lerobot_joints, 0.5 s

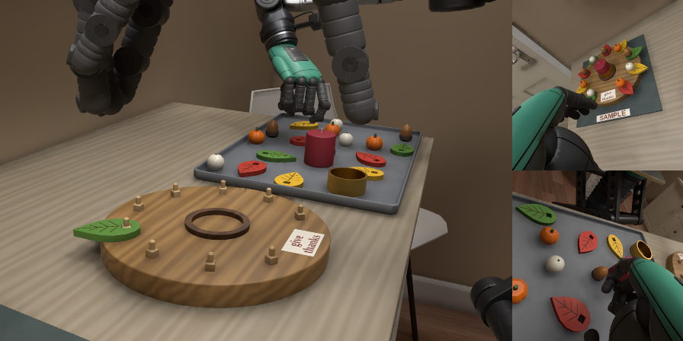R joints 75 77 -77 79 117 -102 -125, 386 -448 48, 0 0 -100, -61 79 0, 30, tips 16 16 107, 16 78 108, 6 43 74, -10 40 66, -21 39 60. L joints 58 78 -29 132 71 -87 47, 440 269 232, 0 0 -100, -100 0 0, 96, tips 15 12 123, 21 -106 124, 4 -106 125, -13 -107 122, -28 -104 102. Torso joints 233. Base. Camera 416 530 282, 4 -95 -32, -100 -7 6
{"right_j1.pos": 75.0, "right_j2.pos": 77.1, "right_j3.pos": -76.7, "right_j4.pos": 78.9, "right_j5.pos": 116.5, "right_j6.pos": -102.2, "right_j7.pos": -125.4, "right_grip.pos": 31, "right_thumb_x.pos": 15.6, "right_thumb_y.pos": 15.5, "right_thumb_z.pos": 107.0, "right_index_x.pos": 15.8, "right_index_y.pos": 78.3, "right_index_z.pos": 107.9, "right_middle_x.pos": 6.3, "right_middle_y.pos": 43.2, "right_middle_z.pos": 74.0, "right_ring_x.pos": -9.8, "right_ring_y.pos": 39.9, "right_ring_z.pos": 65.6, "right_little_x.pos": -21.5, "right_little_y.pos": 39.4, "right_little_z.pos": 59.7, "left_j1.pos": 58.0, "left_j2.pos": 77.8, "left_j3.pos": -28.6, "left_j4.pos": 131.8, "left_j5.pos": 71.0, "left_j6.pos": -86.9, "left_j7.pos": 46.8, "left_grip.pos": 100, "left_thumb_x.pos": 15.1, "left_thumb_y.pos": 12.0, "left_thumb_z.pos": 123.1, "left_index_x.pos": 21.1, "left_index_y.pos": -105.7, "left_index_z.pos": 124.2, "left_middle_x.pos": 4.0, "left_middle_y.pos": -106.2, "left_middle_z.pos": 125.3, "left_ring_x.pos": -12.5, "left_ring_y.pos": -106.9, "left_ring_z.pos": 121.5, "left_little_x.pos": -28.1, "left_little_y.pos": -104.4, "left_little_z.pos": 102.2, "t1.pos": 233.2, "forward.pos": 0.0, "left.pos": 0.0, "turn_left.pos": 0.0}

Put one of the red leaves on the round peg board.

{"right_j1.pos": 73.8, "right_j2.pos": 76.8, "right_j3.pos": -77.2, "right_j4.pos": 77.8, "right_j5.pos": 115.8, "right_j6.pos": -101.3, "right_j7.pos": -127.1, "right_grip.pos": 31, "right_thumb_x.pos": 15.0, "right_thumb_y.pos": 15.6, "right_thumb_z.pos": 107.7, "right_index_x.pos": 15.6, "right_index_y.pos": 78.4, "right_index_z.pos": 107.9, "right_middle_x.pos": 6.3, "right_middle_y.pos": 43.3, "right_middle_z.pos": 73.7, "right_ring_x.pos": -9.8, "right_ring_y.pos": 39.8, "right_ring_z.pos": 65.6, "right_little_x.pos": -21.1, "right_little_y.pos": 38.7, "right_little_z.pos": 59.0, "left_j1.pos": 58.0, "left_j2.pos": 77.7, "left_j3.pos": -28.7, "left_j4.pos": 131.8, "left_j5.pos": 71.0, "left_j6.pos": -87.0, "left_j7.pos": 46.8, "left_grip.pos": 100, "left_thumb_x.pos": 15.1, "left_thumb_y.pos": 12.0, "left_thumb_z.pos": 123.1, "left_index_x.pos": 21.1, "left_index_y.pos": -105.7, "left_index_z.pos": 124.2, "left_middle_x.pos": 4.0, "left_middle_y.pos": -106.2, "left_middle_z.pos": 125.3, "left_ring_x.pos": -12.5, "left_ring_y.pos": -106.9, "left_ring_z.pos": 121.5, "left_little_x.pos": -28.1, "left_little_y.pos": -104.4, "left_little_z.pos": 102.2, "t1.pos": 233.2, "forward.pos": 0.0, "left.pos": 0.0, "turn_left.pos": 0.0}
